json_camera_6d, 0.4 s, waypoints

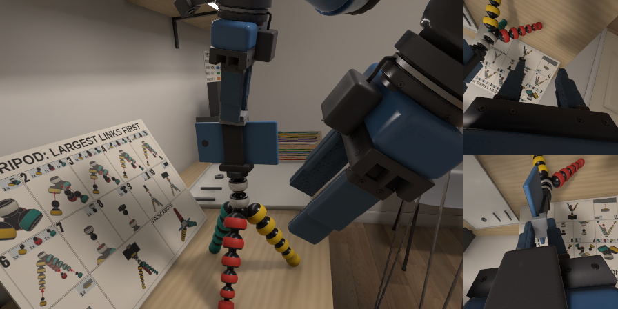R 3 -68 423, -8 85 53, -32 48 -82, 23. L 72 44 263, -45 68 58, -18 56 -81, 50. Base. Camera 1167, -8 -96 -26
{"right": {"position": [0.003, -0.068, 0.423], "rotation": [0.944, 0.233, -0.235, -0.321, 0.478, -0.818], "gripper": 0.023}, "left": {"position": [0.072, 0.044, 0.263], "rotation": [0.873, 0.470, 0.131, -0.183, 0.564, -0.805], "gripper": 0.050}, "base": [0.000, 0.000, 0.000]}

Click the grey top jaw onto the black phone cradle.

{"right": {"position": [0.001, -0.068, 0.431], "rotation": [0.944, 0.216, -0.248, -0.322, 0.450, -0.833], "gripper": 0.001}, "left": {"position": [0.072, 0.044, 0.263], "rotation": [0.874, 0.468, 0.131, -0.181, 0.564, -0.806], "gripper": 0.050}, "base": [0.000, 0.000, 0.000]}
